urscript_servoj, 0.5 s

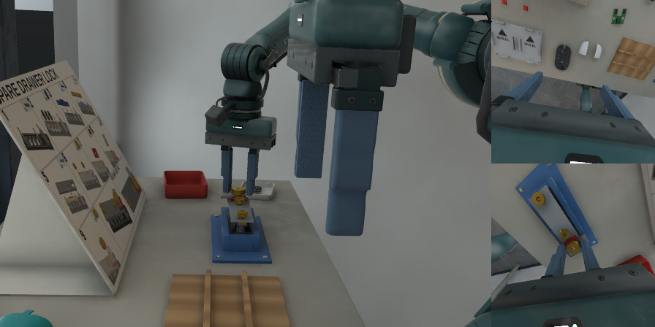R joints 112 45 -125 104 -79 69 161, 456 -228 79, -1 -1 -100, 95 -32 0, 30. L joints -31 128 35 99 121 -84 28, 438 342 253, 0 0 -100, 0 -100 0, 110. Torso joints 345. Base. Camera 521 709 360, -8 -97 -25, -100 7 5
servoj([1.9479, 0.7814, -2.1798, 1.8095, -1.3762, 1.1971, 2.8090]) # right
rq_move(185) # right
servoj([-0.5326, 2.2290, 0.6077, 1.7228, 2.1171, -1.4632, 0.4866]) # left
rq_move(0) # left
set_torso([0.345])
set_base([0.000, 0.000, 0.0000])

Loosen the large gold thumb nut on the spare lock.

servoj([1.9463, 0.7896, -2.1762, 1.8154, -1.3823, 1.1921, 2.7772]) # right
rq_move(255) # right
set_base([0.000, 0.000, -0.0001])
